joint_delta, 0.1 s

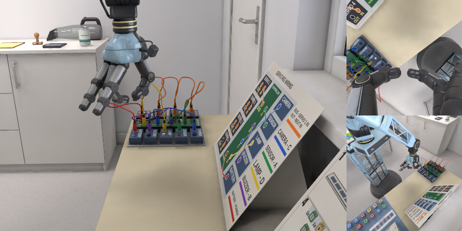R joints 41 56 57 132 99 -44 49, 531 54 181, 2 0 -100, -88 -47 -2, 13, tips 0 -20 158, 30 125 157, 0 17 160, -30 122 159. Torso joints 579. Base. Camera 339 -862 463, 30 89 -33, 95 -33 -2

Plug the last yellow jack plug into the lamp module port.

R503497502503509498494499t500500500i500500500m500501500r500503497 B500500500
